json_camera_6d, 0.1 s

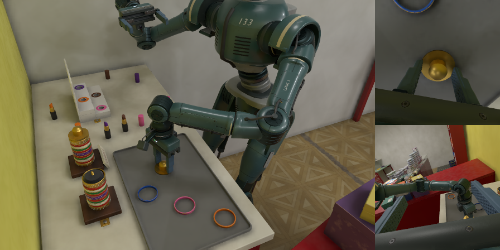R -125 -317 983, 47 57 -67, -88 34 -34, 110. L -75 124 985, 0 81 59, -66 -44 60, 50. Base. Camera 703, 0 -81 -59
{"right": {"position": [-0.125, -0.317, 0.983], "rotation": [-0.031, -0.748, -0.663, -0.879, 0.336, -0.337], "gripper": 0.110}, "left": {"position": [-0.075, 0.124, 0.985], "rotation": [-0.748, 0.390, -0.537, -0.664, -0.444, 0.602], "gripper": 0.050}, "base": [0.000, 0.000, 0.000]}

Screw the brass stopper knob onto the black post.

{"right": {"position": [-0.125, -0.317, 0.983], "rotation": [-0.031, -0.748, -0.663, -0.879, 0.336, -0.337], "gripper": 0.110}, "left": {"position": [-0.075, 0.124, 0.985], "rotation": [-0.748, 0.390, -0.537, -0.664, -0.444, 0.602], "gripper": 0.023}, "base": [0.000, 0.000, 0.000]}
